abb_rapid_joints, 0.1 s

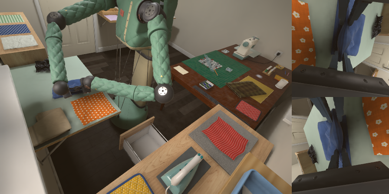R joints 76 -3 -115 68 91 -105 -99, 692 113 848, -26 -63 -73, 1 76 -65, 11. L joints 37 54 -71 115 74 -41 41, 594 125 848, 11 -67 -74, -16 -74 65, 14. Torso joints 835. Base. Camera 837 1038 1663, -53 -50 -69, -78 61 16
T_ROB_R: MoveAbsJ [76.4,-3.3,-115.4,68.0,90.7,-104.6,-98.7], vmax, fine, tool0;
T_ROB_R: g_MoveTo 10.9;
T_ROB_L: MoveAbsJ [36.8,54.5,-70.5,115.3,74.3,-41.4,40.7], vmax, fine, tool0;
T_ROB_L: g_MoveTo 14.2;
Set_torso [834.7];
Set_base [0.0,0.0,0.0];

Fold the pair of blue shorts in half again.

T_ROB_R: MoveAbsJ [76.5,-3.4,-115.3,67.9,90.8,-104.8,-98.7], vmax, fine, tool0;
T_ROB_R: g_MoveTo 40.3;
T_ROB_L: MoveAbsJ [36.9,54.7,-70.4,115.6,74.5,-41.5,40.7], vmax, fine, tool0;
T_ROB_L: g_MoveTo 42.5;
